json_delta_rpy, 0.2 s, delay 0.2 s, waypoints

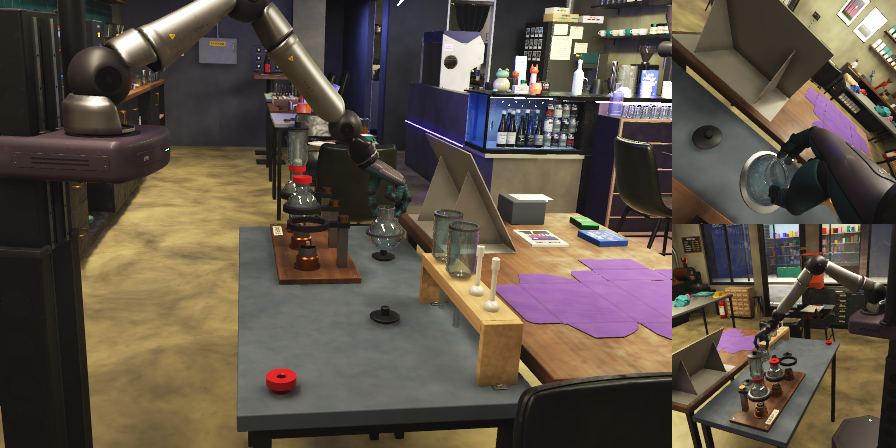R 622 312 170, 0 0 -100, 95 30 0, 36, tips 15 22 124, 24 72 125, 6 73 125, -10 42 57, -22 42 52. Base. Camera 597 -1229 544, -6 96 -26, 100 7 3

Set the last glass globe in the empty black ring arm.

{"arm": {"position": {"x": -77.7, "y": -35.6, "z": 70.0}, "rotation": {"roll": 0.1, "pitch": 0.4, "yaw": 12.6}, "grip": 0.23, "thumb": {"thumb_x": 0.0, "thumb_y": 8.0, "thumb_z": -1.5}, "index": {"index_x": 0.0, "index_y": -3.5, "index_z": -0.5}, "middle": {"middle_x": 0.0, "middle_y": -3.9, "middle_z": -1.0}, "ring": {"ring_x": 0.1, "ring_y": 0.3, "ring_z": -0.8}, "little": {"little_x": 0.3, "little_y": 0.0, "little_z": -0.3}}, "base": {"forward": -0.1, "left": -0.3, "turn_left": 0.0}}
